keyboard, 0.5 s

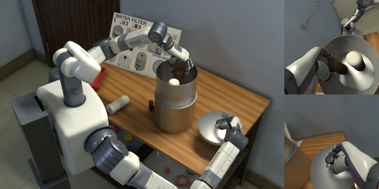R 327 1237 1100, -47 64 60, 79 0 61, 27, tips 15 25 124, 24 68 125, 6 66 125, -10 43 56, -22 41 51. L 148 1089 1290, 0 100 0, -99 0 17, 42, tips 15 -17 124, 24 -74 126, 6 -75 125, -10 -40 60, -21 -40 54. Camera 1370, -1 69 72, 100 2 0

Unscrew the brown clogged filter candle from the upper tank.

R> x15 L> a1 q1 x15 ring -1 -2 -3 little 0 -1 -3
